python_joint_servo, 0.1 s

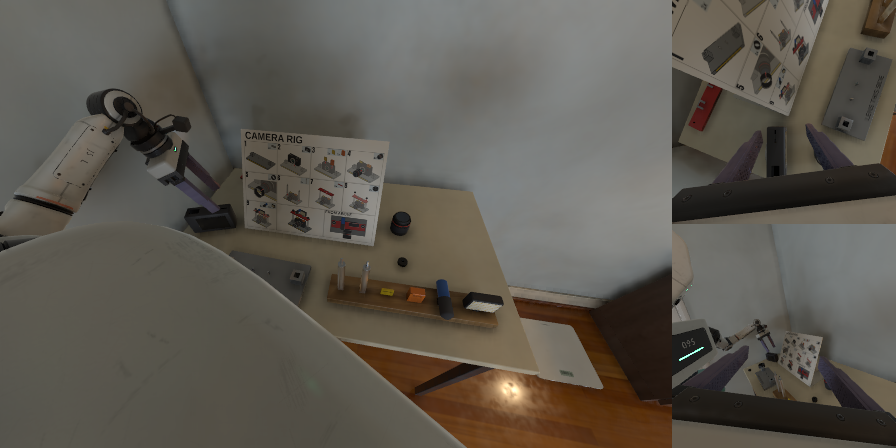R joints 32 40 1 101 -54 85 -28, 435 -165 1195, 3 100 -7, 94 -5 -34, 128. L joints -34 58 60 95 -102 100 -55, 298 612 946, 28 -13 -95, -57 -82 -5, 80. Torso joints 393. Base. Head 38 48. Camera 132 49 1360, 53 41 -74, 62 -79 0
right.servo_j([0.557, 0.705, 0.022, 1.766, -0.945, 1.485, -0.493])
right.gripper.move(0.128)
left.servo_j([-0.590, 1.018, 1.048, 1.659, -1.785, 1.737, -0.966])
left.gripper.move(0.080)
torso.move(0.393)
base.move(0.000, 0.000, 0.000)
head.move(0.664, 0.836)

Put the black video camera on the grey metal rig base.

left.servo_j([-0.622, 1.166, 0.929, 1.516, -1.831, 1.729, -1.081])
